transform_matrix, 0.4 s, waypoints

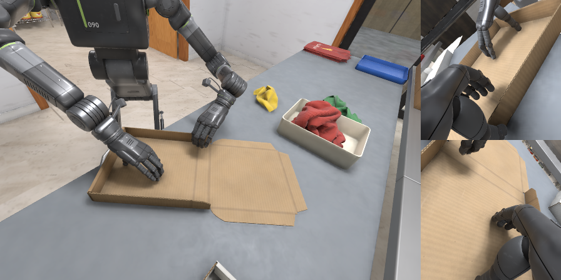R 528 118 14, 2 3 -100, 41 91 4, 96, tips 15 -14 122, 21 106 124, 5 104 124, -13 107 122, -28 104 102. L 439 319 38, 17 -17 -97, -67 70 -24, 57, tips 15 -10 124, 21 -83 125, 4 -83 125, -13 -83 122, -28 -85 109. Base. Camera 934 202 526, -69 21 -69, 19 98 11
right matrix: -0.910 0.413 0.022 0.528 0.413 0.910 0.028 0.118 -0.009 0.035 -0.999 0.014; gripper: 0.096; thumb: 0.015 -0.014 0.122; index: 0.021 0.106 0.124; middle: 0.005 0.104 0.124; ring: -0.013 0.107 0.122; little: -0.028 0.104 0.102
left matrix: -0.720 -0.673 0.171 0.439 -0.694 0.699 -0.174 0.319 -0.002 -0.244 -0.970 0.038; gripper: 0.057; thumb: 0.015 -0.010 0.124; index: 0.021 -0.083 0.125; middle: 0.004 -0.083 0.125; ring: -0.013 -0.083 0.122; little: -0.028 -0.085 0.109
base: 0.000 0.000 0.000

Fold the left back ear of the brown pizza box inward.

right matrix: -0.913 0.409 -0.002 0.524 0.409 0.913 0.001 0.114 0.002 0.001 -1.000 -0.004; thumb: 0.015 -0.012 0.123; middle: 0.004 0.109 0.126; ring: -0.013 0.106 0.122; little: -0.028 0.105 0.102
left matrix: -0.719 -0.673 0.170 0.472 -0.695 0.698 -0.173 0.293 -0.002 -0.243 -0.970 0.038; gripper: 0.058; little: -0.027 -0.085 0.109
